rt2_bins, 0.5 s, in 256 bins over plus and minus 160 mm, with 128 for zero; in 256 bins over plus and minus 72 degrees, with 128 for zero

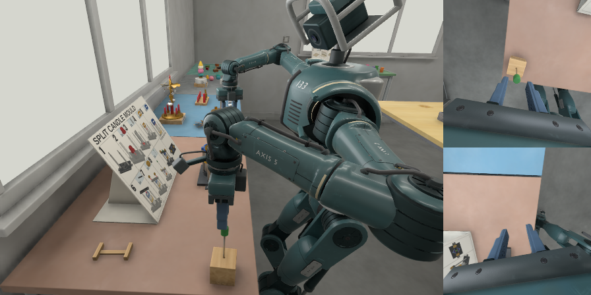R 380 -296 173, -1 0 -100, -92 -39 0, 38. L 285 396 180, -1 0 -100, 8 -100 0, 37. Base. Camera 216 826 558, 15 -89 -44, -98 -18 2

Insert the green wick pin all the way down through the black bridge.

0 128 128 128 128 128 128 167 125 127 102 128 127 128 168 128 128 128
